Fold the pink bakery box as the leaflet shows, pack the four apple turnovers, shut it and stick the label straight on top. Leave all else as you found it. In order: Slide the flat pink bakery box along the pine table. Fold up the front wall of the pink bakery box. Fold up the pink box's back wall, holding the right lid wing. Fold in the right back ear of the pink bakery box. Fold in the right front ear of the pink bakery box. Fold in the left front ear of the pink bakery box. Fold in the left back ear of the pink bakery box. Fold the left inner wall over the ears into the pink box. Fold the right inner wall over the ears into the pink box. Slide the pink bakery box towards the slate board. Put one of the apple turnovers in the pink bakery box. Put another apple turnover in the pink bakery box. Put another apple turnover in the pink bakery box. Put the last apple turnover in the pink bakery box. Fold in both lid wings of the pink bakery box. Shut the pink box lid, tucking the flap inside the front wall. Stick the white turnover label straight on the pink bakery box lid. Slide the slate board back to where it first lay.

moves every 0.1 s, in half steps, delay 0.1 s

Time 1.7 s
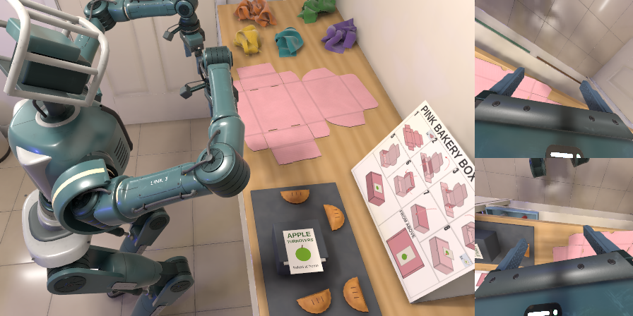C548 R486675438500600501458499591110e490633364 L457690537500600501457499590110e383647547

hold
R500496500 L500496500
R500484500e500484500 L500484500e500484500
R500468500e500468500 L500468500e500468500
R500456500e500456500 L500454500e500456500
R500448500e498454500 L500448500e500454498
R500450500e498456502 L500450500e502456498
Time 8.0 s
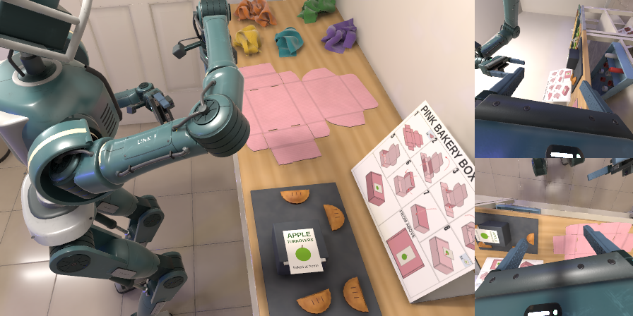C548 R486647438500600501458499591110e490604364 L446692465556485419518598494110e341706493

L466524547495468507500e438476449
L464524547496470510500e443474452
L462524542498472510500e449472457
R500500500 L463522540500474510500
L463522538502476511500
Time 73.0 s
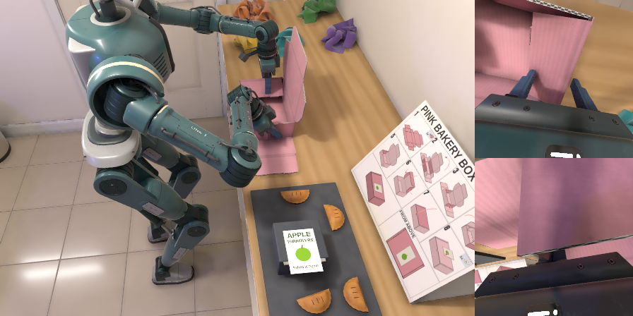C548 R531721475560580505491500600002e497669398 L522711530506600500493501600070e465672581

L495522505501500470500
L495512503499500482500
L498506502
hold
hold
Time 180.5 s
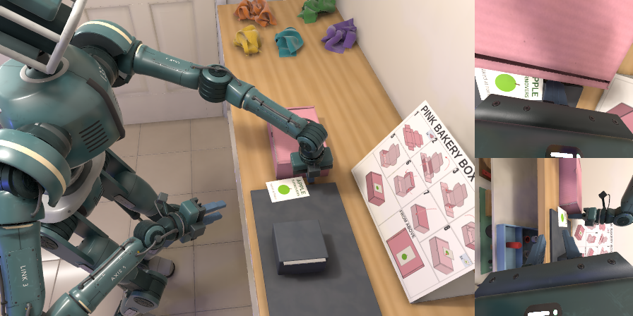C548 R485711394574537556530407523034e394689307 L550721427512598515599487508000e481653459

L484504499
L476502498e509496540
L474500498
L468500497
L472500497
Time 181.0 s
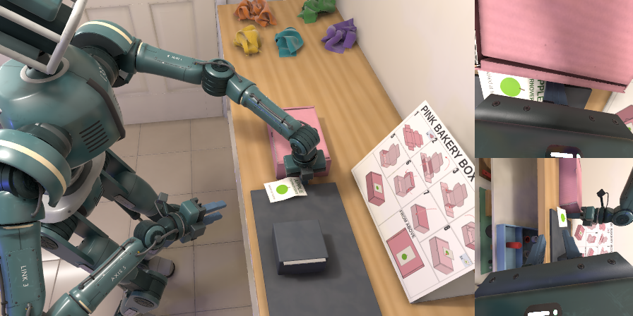C548 R485711394574537556530407523034e395689307 L545722426513598515599486508000e483654467

L474500498
L474500498
L468500499
L462502496
L463502494
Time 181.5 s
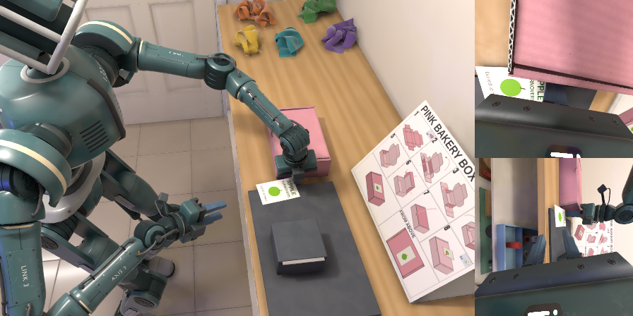C548 R485711394574537556530407523034e395689307 L539722427514598515599485508000e484654474

L461502489
L463500490
L463500492
L465500494
L478500500
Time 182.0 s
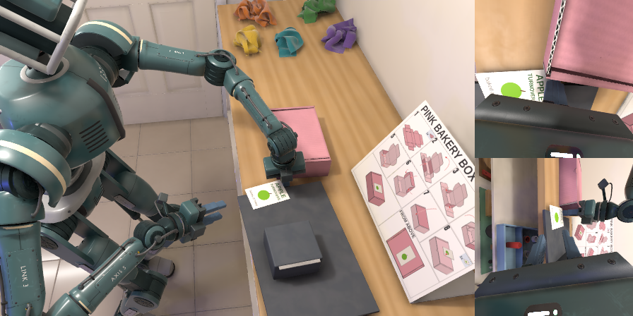C548 R485711394574537556530407522034e394689307 L531722425513598515599485508000e484654479

hold
hold
hold
L482502501
L470502499e501494508
L466502498
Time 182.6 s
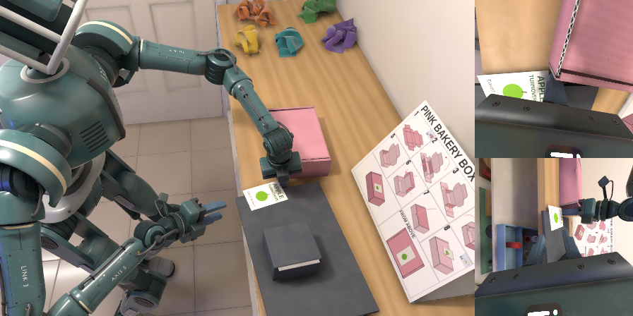C548 R485711394574537556530407523034e394689307 L528722425514598514598485508000e483654481

L470502497
L478502496
L482502497
hold
L492500499
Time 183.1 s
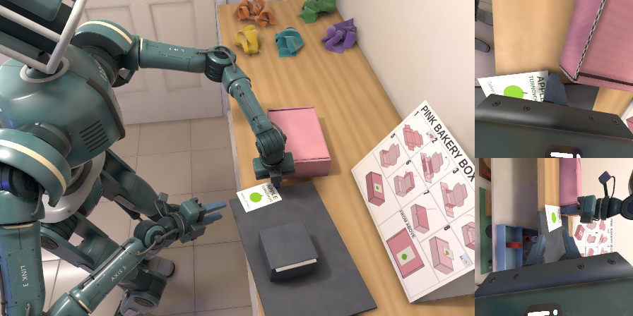C548 R485711394574537556530407523034e394689307 L524722424514598515598485508000e483653483

L500500500
L508494503
L508480503
L506460501
L504440499
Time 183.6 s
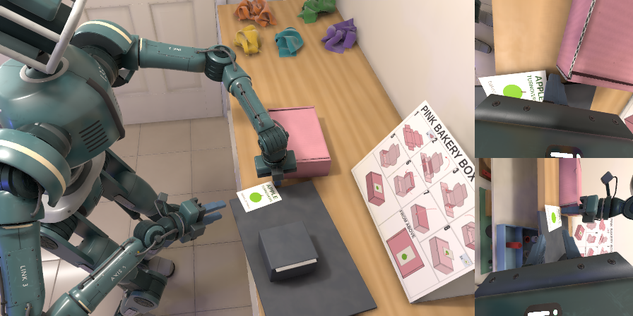C548 R485711394574537556530407523034e394689307 L525720425513598515599486508000e484653482

L504426499
L506412499
L506404499
L506416501e504452501
L504436501
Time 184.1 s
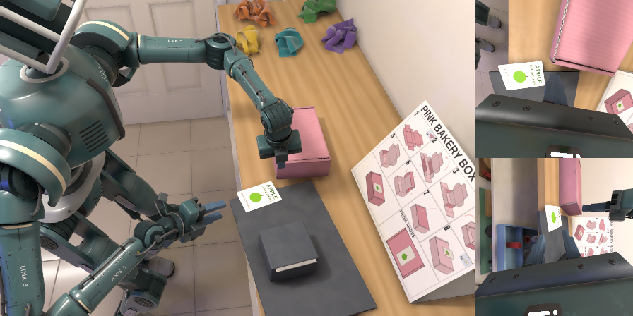C548 R485711394574537556530407523034e394689307 L526698425513598515599486508000e485644484

L504466501
hold
hold
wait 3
R500500498 B500502500
R499500494 B499503500
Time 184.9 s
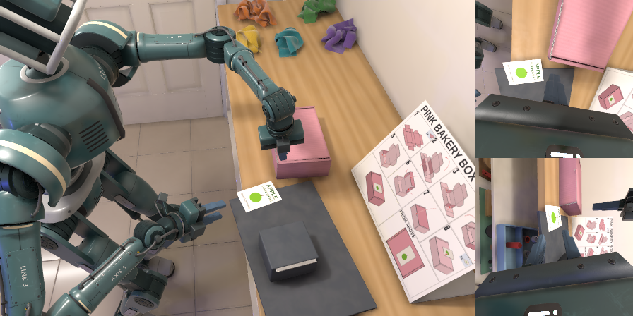C548 R485711394574537556530407523034e394689307 L527692425513598515599486508000e485639484

R500500490 B499505500
R500500488 B498506500
R503502484 B498507500
R503500482500498500500 B498509500
R503500480 B498510499
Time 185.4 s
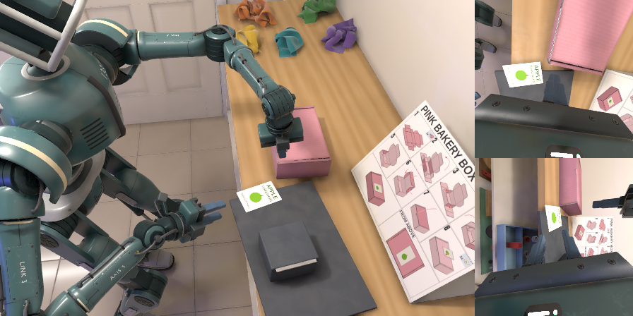C548 R485711394574537556530407522034e393687308 L527692428513598515599486508000e485639486

R504500478 L500500500 B497511499
R502500476 B496512499
R501500472 B496514500
R503500472 B496515500
R505500470 B496515500
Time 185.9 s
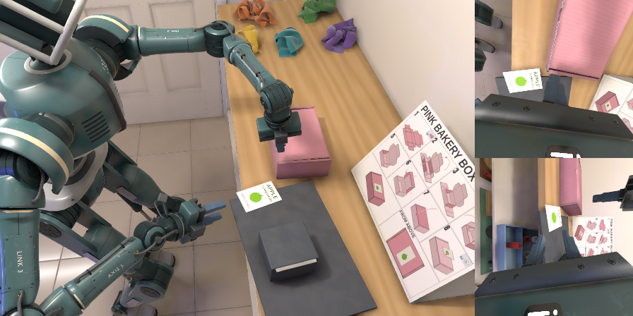C548 R485711394574537556530407523034e392682310 L526692433513598515599486508000e484639492

R503502468 B496515499
R503502468 B496516499
R503500468 B495517499
R503500468 B495517499
R501500468 B495517499
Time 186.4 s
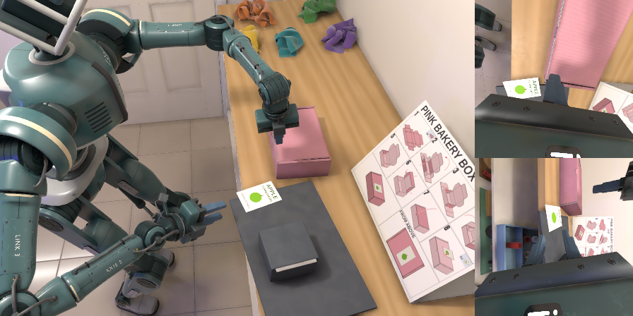C548 R485711394574537556530407522034e389675315 L525692442513598515599486507000e484639501

R504502466 B496516500
R505500468 B496516500
R503500468500498500500 B496516499
R503502468 B496516499
R503500470 B496514499
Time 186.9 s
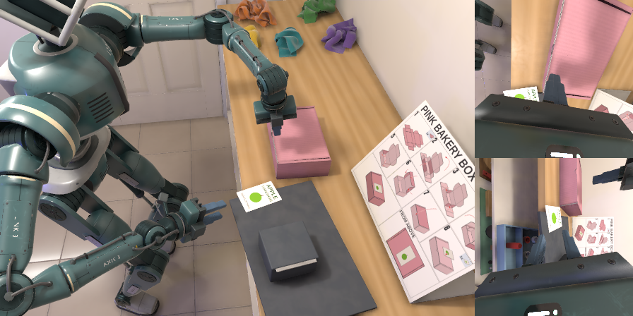C548 R485711394574537556530407523034e388668320 L525692450513598515599486507000e483639509

R503500472 B496514500
R502500474 B496513500
R502502478 B497512500
R503502480 B497510499
R503502482 B498509499
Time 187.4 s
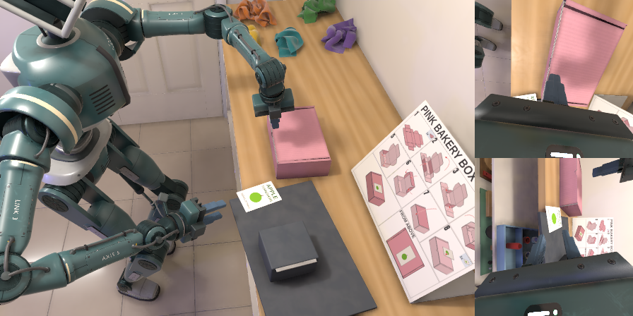C548 R485711394574537556529407523034e387661325 L524692458513598515599486507000e483639516

R501500484 B498508500
R500500486 B498507500
R502500490 B498505500
R501500494 B499503500
R501500496 B500502500
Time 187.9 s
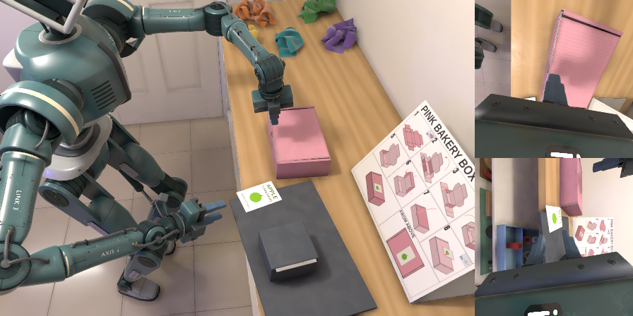C548 R485711394574537556530407522034e387658328 L524692461513598515599486507000e482639520

hold
hold
hold
R500502514503502496500
R497504520503508494500
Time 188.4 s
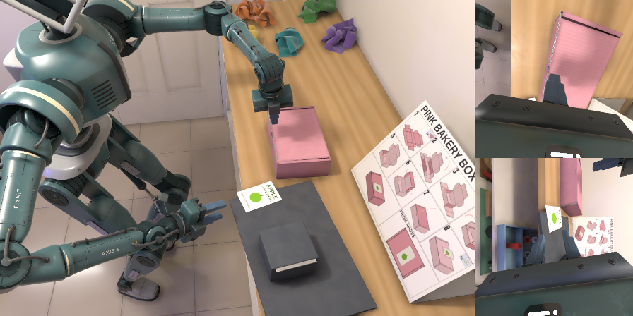C548 R485711394574537556530407522034e387657328 L524692462513598515599486507000e482639521

R493508519503510496500
R493506515503512494500
R496506513503512494500
R496508513503512494500
R495506515503512494500
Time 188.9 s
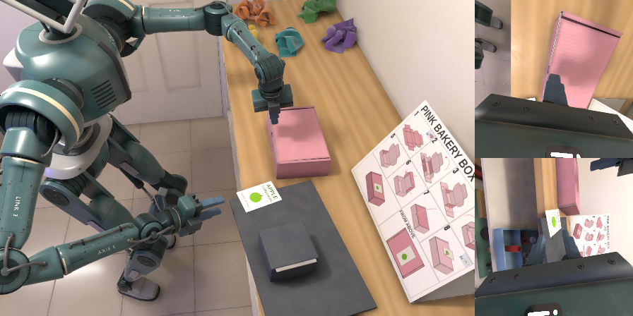C548 R484713399580532551527405518034e378673334 L524692462513598515599486507000e482639521

R495506517503512494500
R495506515503510494500
R497508520505512493500
R496514534506520487500
R498520546509528481500
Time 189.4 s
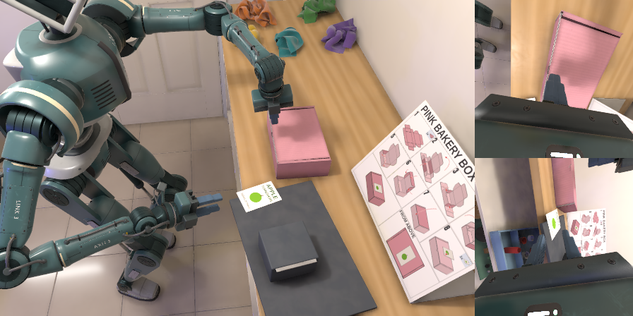C548 R483714403586526544523404512034e369688346 L524692462513598515599486507000e482639521

R505524543508530479500
R515526533507526481500
R527522521508514479500
R536520514506504477500
R537512508505500483500
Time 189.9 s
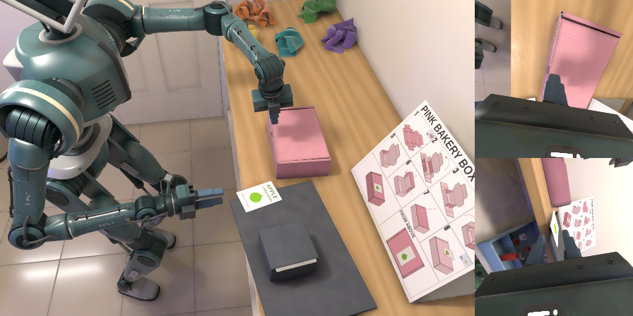C548 R485721413596508526508400502034e359708381 L524692462513598515599486507000e482639521

R533506508
R529500507
R525500506
R515500505
hold
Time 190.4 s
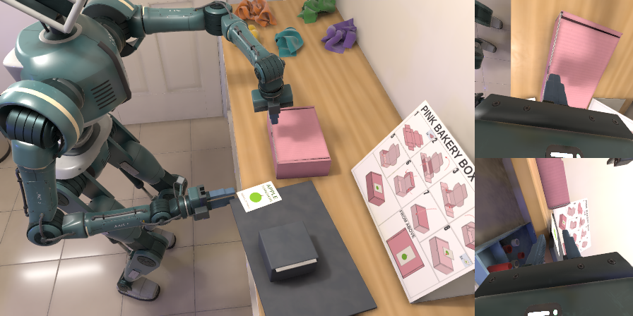C548 R493722415597500526500400500034e368711384 L524692462513598515599486507000e482639521

hold
R500500500
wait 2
R507500505500500500489
R514502511
R518502511
R517502507
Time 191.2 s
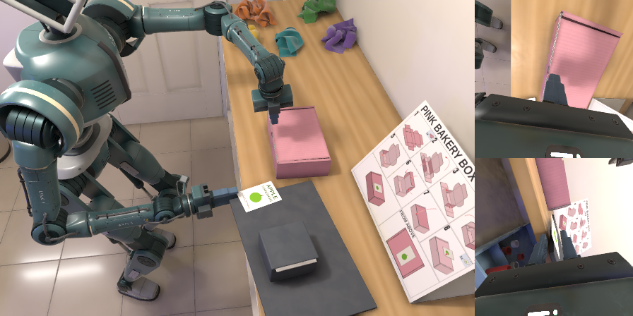C548 R495722416597500526500400500023e370712385 L524692462513598515599486507000e482639521

R511500504
hold
hold
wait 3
R498500498
hold
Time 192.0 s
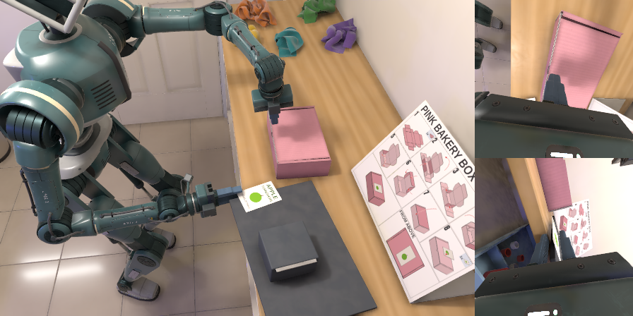C548 R498723417597500526500400500023e372712386 L524692462513598515599486507000e482639521

hold
hold
R500500500500500500478
hold
hold
hold
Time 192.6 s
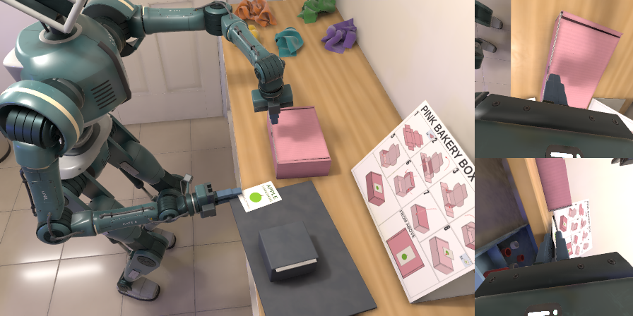C548 R498723417597500526500400500005e372712386 L524692462513598515599486507000e482639521

hold
hold
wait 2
R502492500497500508500
R502488500494500513500
R504482501491500515500
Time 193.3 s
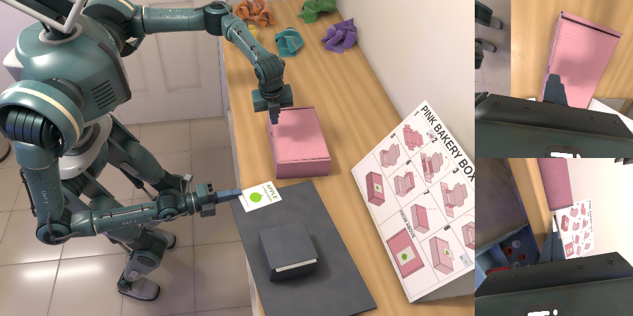C548 R498722417597505526505400501000e372712385 L524692462513598515599486507000e482639521

R504478501494500513500
R504480501497500508500
hold
hold
R504484501499498492500
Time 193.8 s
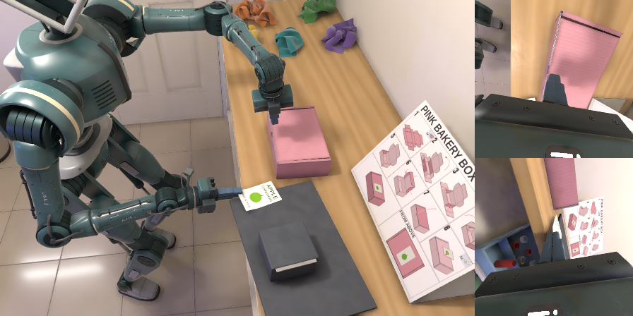C548 R498721417595517525516401505000e373712383 L524692462513598515599486507000e482639521

hold
hold
R504482501496500499500
R504480501492498509500
R504480503492498513500
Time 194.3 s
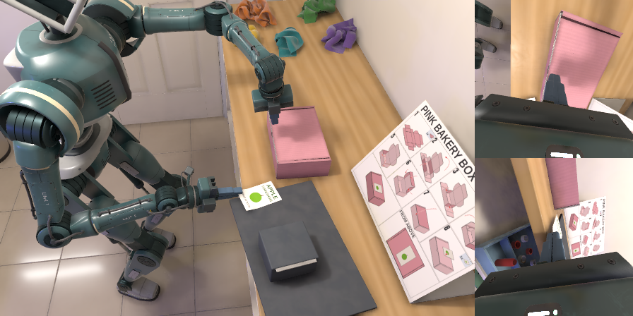C548 R498721417595521525520402507000e373712383 L524692462513598515599486507000e482639521

R504480503492500513500
R504478503492498513500
R504478503492498513500
R504478503492498511500
R504476503492498511500
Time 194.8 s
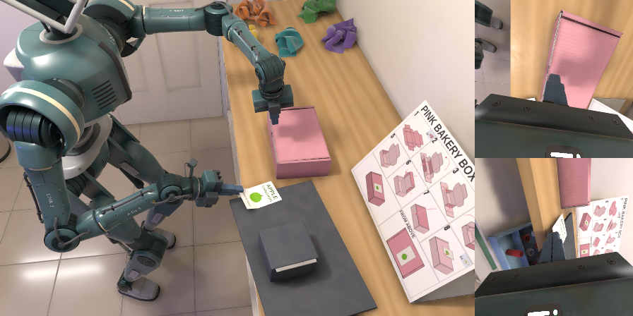C548 R498720417588541523539409514000e379711380 L524692462513598515599486507000e482639521

R504474503492498511500
R502466502492498511500
R502464502492498511500
R502466502492498509500
R502474502495498503500
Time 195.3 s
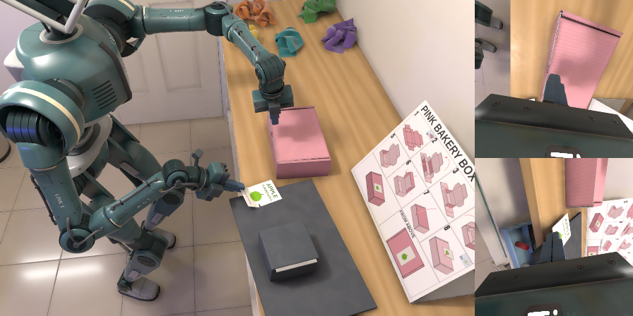C548 R499717417579559519555419521000e390711379 L524692462512598515599486507000e482639521

hold
hold
hold
R500484502500500490500 L485496445480502497500
R498486502 L474492392460504495500
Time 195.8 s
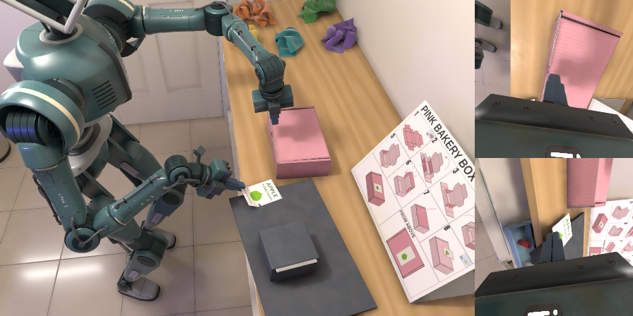C548 R499717417576562519558422522000e393711379 L524692461513598514599486507000e482639521

R498488502 L475492372456506495500
R496492501 L489494385465504494500
R492518499 L512504396476502496500e496510442
R492518499e489500494 L528512405485502495500e493504424
R494514499e493502495 L541534416493502495500
